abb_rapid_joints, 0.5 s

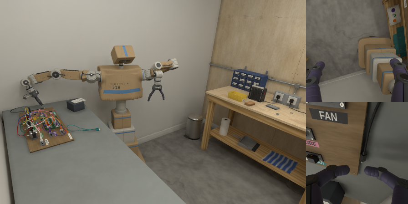R joints 42 105 -127 33 31 94 -88, 5 -725 43, 9 42 -90, -92 -31 -24, 25, tips 0 -21 130, 0 21 130. L joints 132 41 -104 125 -83 32 -98, 313 262 145, 0 0 -100, 0 -100 0, 126, tips 0 75 146, 0 -74 147. Torso joints 482. Base. Camera 1875 -393 814, -86 34 -38, 35 94 6
T_ROB_R: MoveAbsJ [41.7,104.9,-127.0,33.3,31.3,94.0,-87.9], vmax, fine, tool0;
T_ROB_R: g_MoveTo 25.3;
T_ROB_R: Set_thumb [0.0,-21.1,130.0];
T_ROB_R: Set_index [0.0,20.8,130.3];
T_ROB_L: MoveAbsJ [131.5,40.8,-103.9,124.9,-83.5,31.9,-97.7], vmax, fine, tool0;
T_ROB_L: g_MoveTo 126.1;
T_ROB_L: Set_thumb [0.0,74.6,146.0];
T_ROB_L: Set_index [0.0,-74.0,146.6];
Set_torso [482.3];
Set_base [0.0,0.0,0.0];

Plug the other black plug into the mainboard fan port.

T_ROB_R: MoveAbsJ [38.3,103.1,-127.5,33.1,32.0,92.3,-85.2], vmax, fine, tool0;
T_ROB_R: g_MoveTo 25.5;
T_ROB_R: Set_thumb [0.0,-21.0,130.0];
T_ROB_R: Set_index [0.0,21.4,130.3];
T_ROB_L: MoveAbsJ [131.5,40.7,-103.9,124.8,-83.5,32.0,-97.7], vmax, fine, tool0;
Set_base [-0.1,0.0,0.0];
